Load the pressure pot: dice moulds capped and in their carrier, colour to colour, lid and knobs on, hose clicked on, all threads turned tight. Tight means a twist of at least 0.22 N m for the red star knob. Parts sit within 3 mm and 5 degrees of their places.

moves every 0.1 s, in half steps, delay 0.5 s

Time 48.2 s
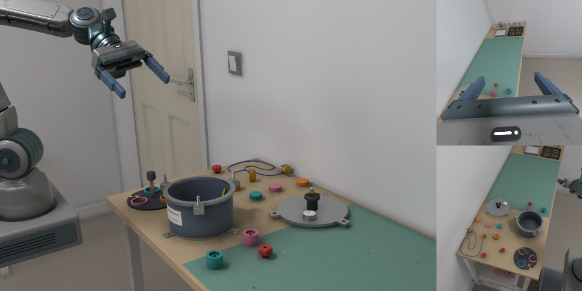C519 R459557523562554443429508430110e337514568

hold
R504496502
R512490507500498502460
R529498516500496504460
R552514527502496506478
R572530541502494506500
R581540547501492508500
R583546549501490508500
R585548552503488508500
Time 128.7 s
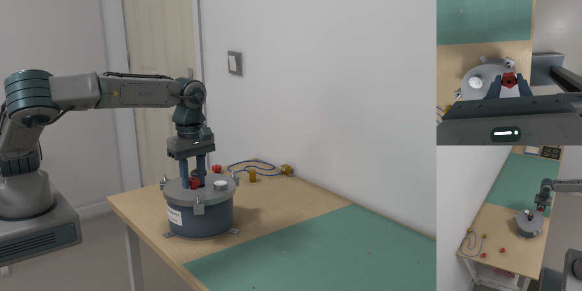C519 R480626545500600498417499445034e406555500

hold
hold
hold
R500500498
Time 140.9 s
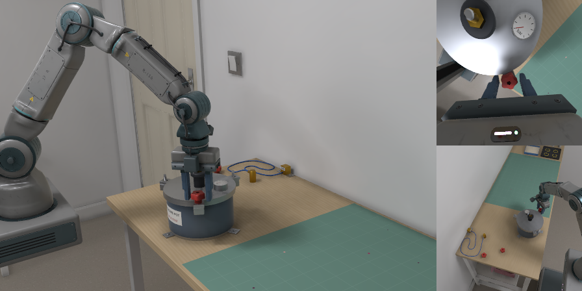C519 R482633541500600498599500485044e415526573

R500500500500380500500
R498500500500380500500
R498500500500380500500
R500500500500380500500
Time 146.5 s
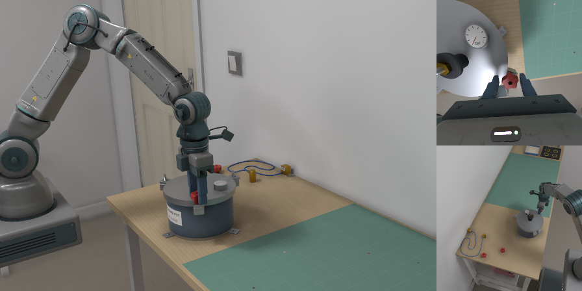C519 R482633541500600499554499416045e417528580

R500500500500392500500
R500500500500402500500
R500500500500424500500
R500500500500484500500
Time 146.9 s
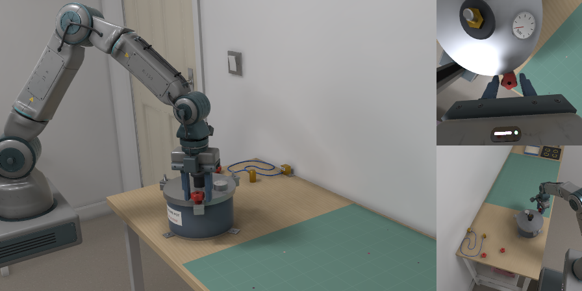C519 R482633541500600499599500483045e415526573

R500500500500546500477
R500500502500584500500
R502500502500598500500
R502500502500600500500
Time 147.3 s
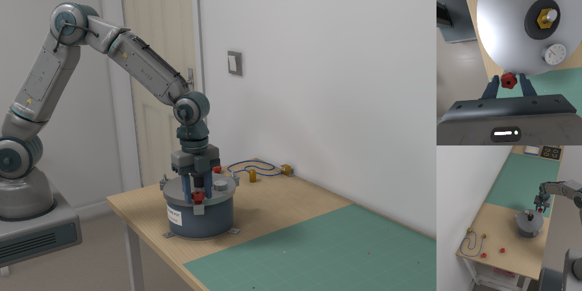C519 R482633541500600499584500555045e414525567

R502500502500600500500
R500500502500600500500
R500500502500602500500
R500500502500602500500
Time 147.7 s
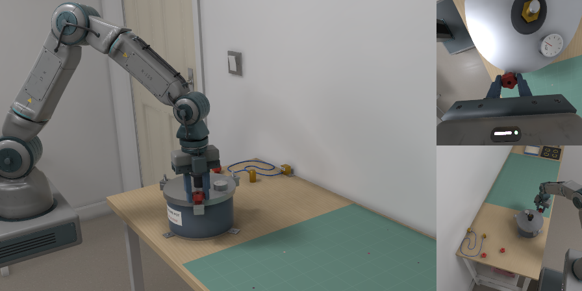C519 R482633541500600499597500523032e414525568

R500500502500600500500
R500500502500600500500e506508524
R500500502500598500500
R500500502500592500500
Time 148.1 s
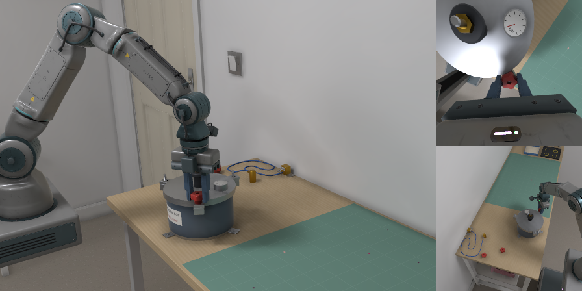C519 R482633541500600499587500451032e416527574

R500500502500582500500
R500500502500564500500
R500500502498546500500
R500500502498526500500
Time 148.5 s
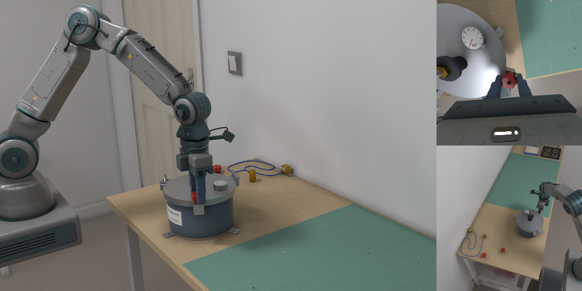C519 R482633541499600499531499405032e418529580

hold
hold
R500500500500500500500
hold
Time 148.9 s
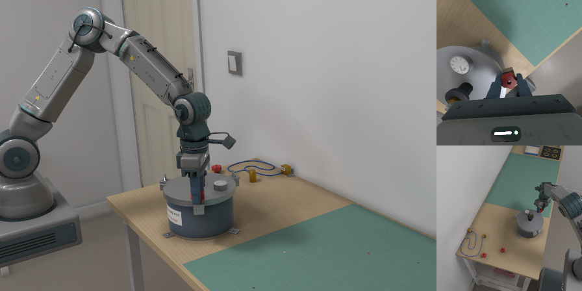C519 R482633541499600499479499402032e420531585

hold
hold
hold
hold
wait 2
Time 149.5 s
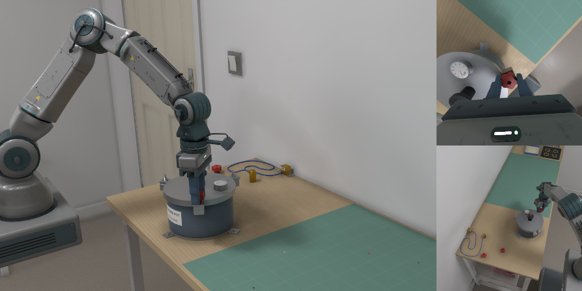C519 R482633541500600499472499404032e420532586

R500500500500500500514
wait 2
R498488502
R498472504
R493464510498492500500
R489466515498482500500
R482472527500466500500
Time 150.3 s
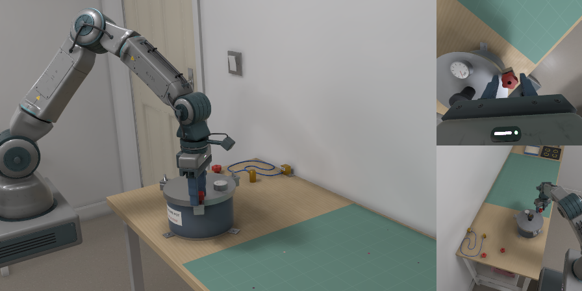C519 R482633541499600499472499404046e420532586

R473476540502448500506
R467480550500434500500
R464482556500430500500
R468484562500428502500
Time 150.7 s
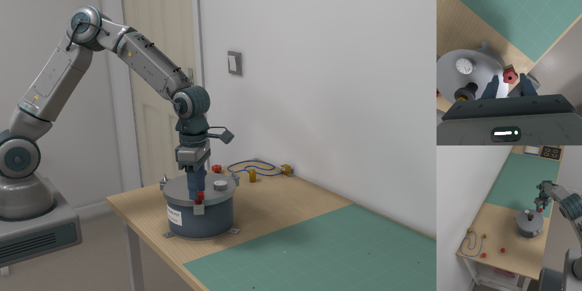C519 R481629542500600499474499403046e417529586

R472488562500428502500
R478490567500428500500
R480492569500428500500
R483494571500426500500
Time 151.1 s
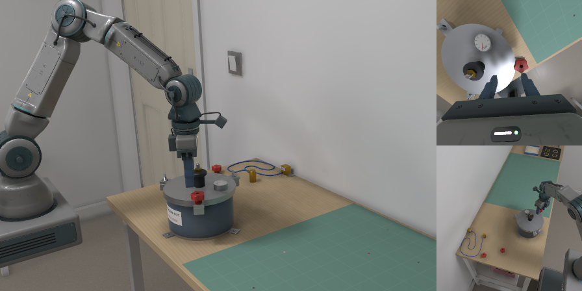C519 R476624549500600499509499400052e407523586

R487498575500428502500
R491500576500428502500
R495502578502428500500
R497504580502428500500
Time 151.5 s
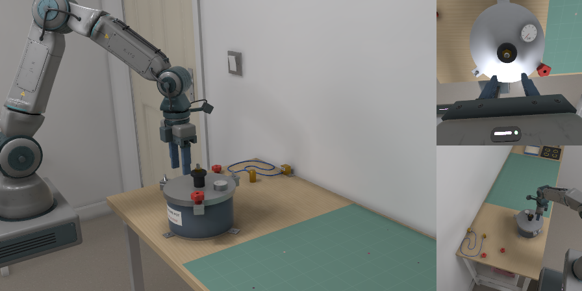C519 R470621563500600498559499419052e397518584

R501508580500428500500
R505516580500428500500
R507522581500428500500
R511528581500428502500
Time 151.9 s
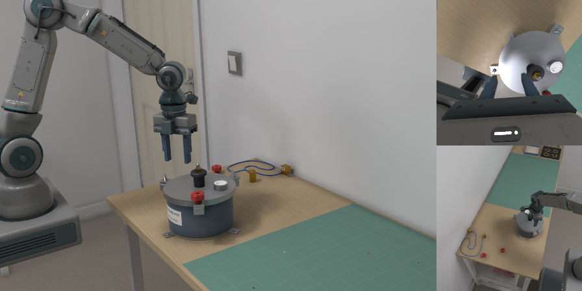C519 R467620579500600498592499462052e392516584

R517532583500428502500
R521542582502428500500
R523548582502426500500
R527556580500428500500
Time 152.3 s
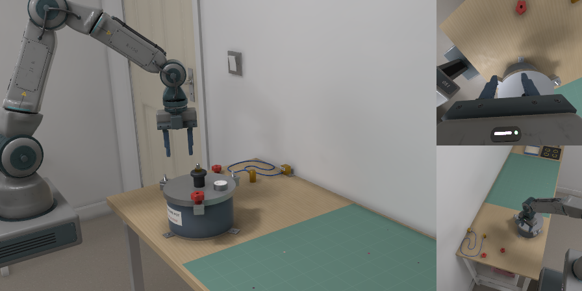C519 R468622596501600498599499515052e393517588

R531566580500430500500
R529570572502436500500
R526568560502446500500
R519558541500462498500
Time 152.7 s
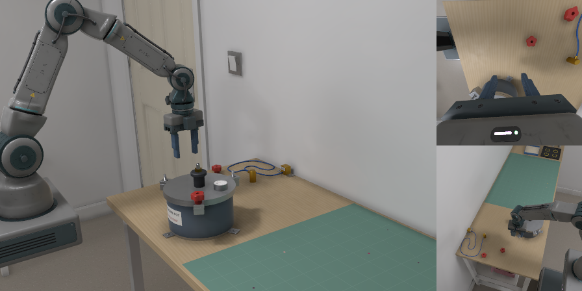C519 R471629614501600498577501564052e401522595

R513544523500480498500
R505524508502492500500
hold
R500500500
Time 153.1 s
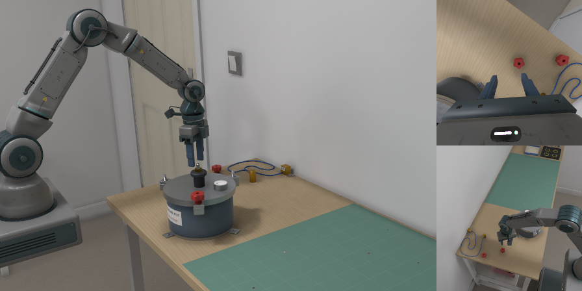C519 R478643630500600498536501593052e412532603

hold
hold
R496508500
R488522501500498500500
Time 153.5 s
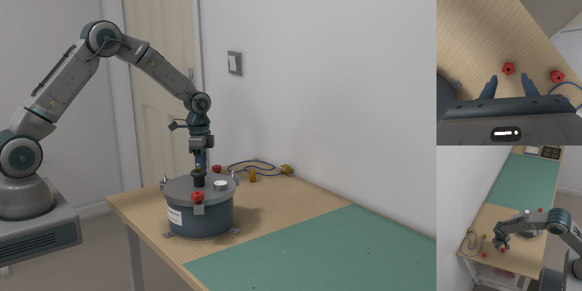C519 R481652636501600499517501599052e419539607

R484534501
R488542499
R494536500
R498524500
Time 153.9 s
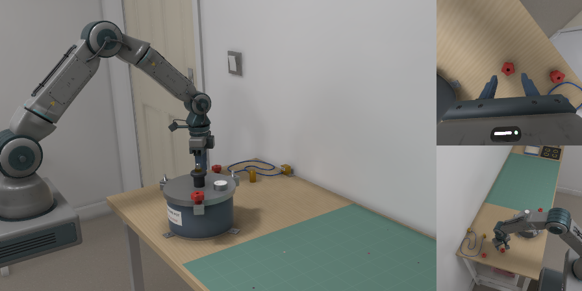C519 R481652636501600499517501599052e419539607

R500512500
R500506498500500498476
hold
R500498500
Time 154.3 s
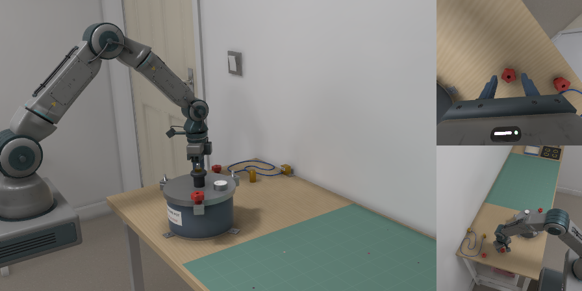C519 R478659637501600499516501599052e420541608

hold
R502498500500500500494
R500492500
R500480500
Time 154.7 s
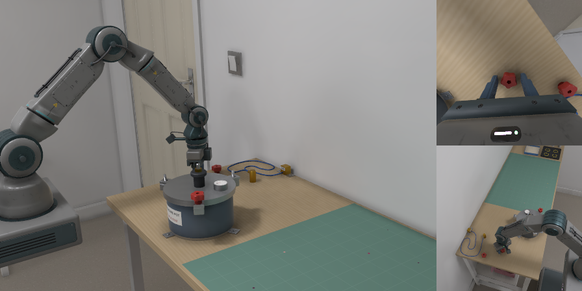C519 R478663637501600499516501599034e421542609

R496464494500492500500
R493448486498480500500
R488440469500458502500
R479440455500434502500
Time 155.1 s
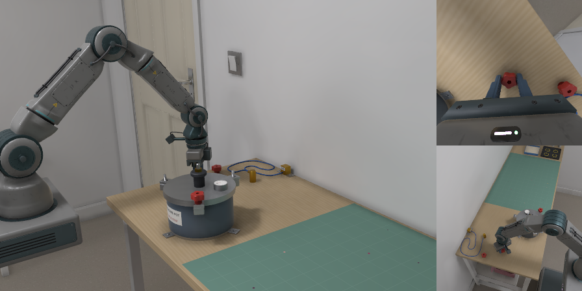C519 R478662637502600499516501599033e421542609

R476444444500422500500
R474448442498418500500
R474454444498416502500
R476458444500416502500
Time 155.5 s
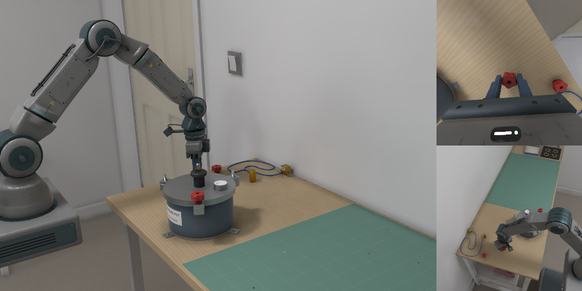C519 R477653635502600499506501600033e418538606

R475460446500416502500
R475462446500416500500
R475464446500418500500
R474466444498418500500
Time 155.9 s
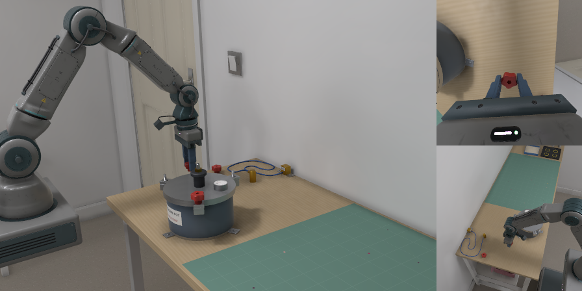C519 R472642623502600499450502587033e412528593

R474468442498416502500
R474468442500416502500
R474468440500416502500
R472470436500416500500
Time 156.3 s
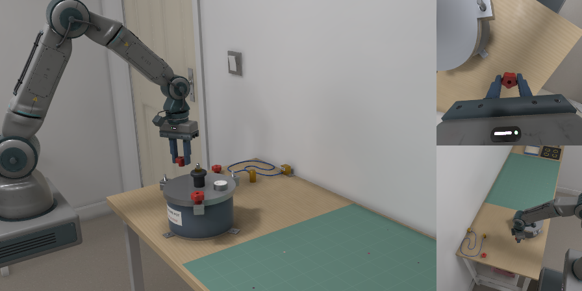C519 R466634611501600499409502542033e405521582

R472478440500422500500
R475488446500432500500
R482500461498450500500
R490512475498468500500
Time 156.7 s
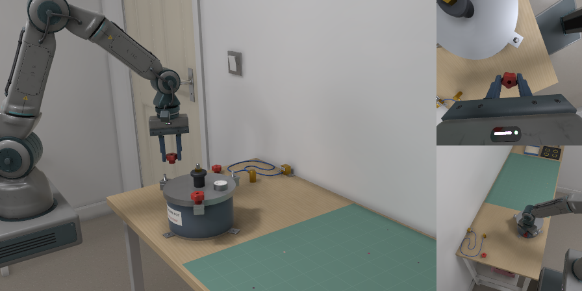C519 R460627599501600499402500482033e396516573

R495514490500484500500
R498508496
hold
hold
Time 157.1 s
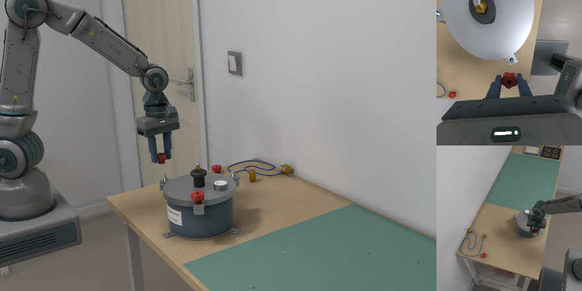C519 R455623587501600499425500434033e386513569

R504500498
R513504489
R521508481
R519512483
